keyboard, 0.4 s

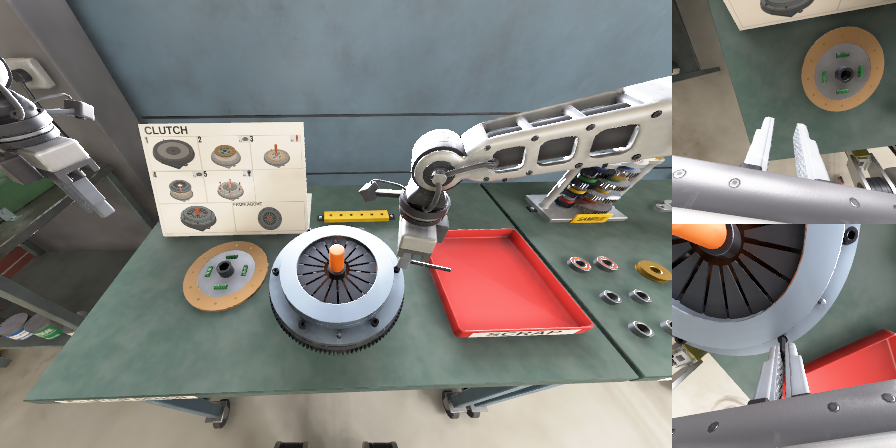R 130 352 256, 1 100 0, 25 0 97, 5. L -419 256 298, 0 100 0, 94 0 -34, 24. Base. Head 0 45. Camera 489, 0 71 71, 100 0 0

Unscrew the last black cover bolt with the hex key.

R> a1 w4 q50 x5
